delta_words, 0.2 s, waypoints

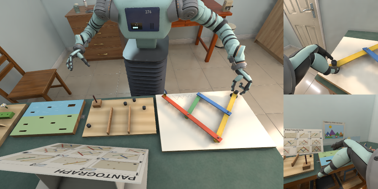R -376 422 597, 45 57 -69, -61 -37 -70, 81, tips 13 -10 103, 18 89 104, 3 90 105. L 463 526 453, -42 77 -49, -76 0 65, 16, tips 12 -20 104, 13 -59 106, 5 -37 58. Base. Camera 1380, -5 75 66, 100 7 0

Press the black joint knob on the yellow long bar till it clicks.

R near 1 tipaway 0 L left 7 up 17 away 5 open 1t500500500i500499500m500500503 B500500500
